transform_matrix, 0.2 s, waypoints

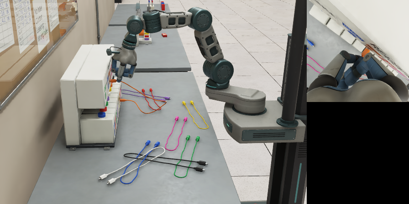R 656 -5 220, 30 -3 -95, -11 -99 0, 0, tips 0 5 148, -23 0 94, 0 21 156, 14 0 121. Base. Camera 565 1698 789, -3 -93 -37, -100 4 -1
matrix: 0.949 -0.109 0.296 0.656 -0.105 -0.994 -0.031 -0.005 0.298 -0.002 -0.955 0.220; gripper: 0.000; thumb: 0.000 0.005 0.148; index: -0.023 0.000 0.094; middle: 0.000 0.021 0.156; ring: 0.014 0.000 0.121
base: 0.000 0.000 0.000

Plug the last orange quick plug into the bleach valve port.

matrix: 0.946 -0.105 0.308 0.663 -0.101 -0.995 -0.028 -0.004 0.310 -0.005 -0.951 0.220; thumb: 0.000 0.008 0.146; index: -0.024 0.000 0.099; middle: 0.000 0.006 0.149; ring: 0.022 0.000 0.105
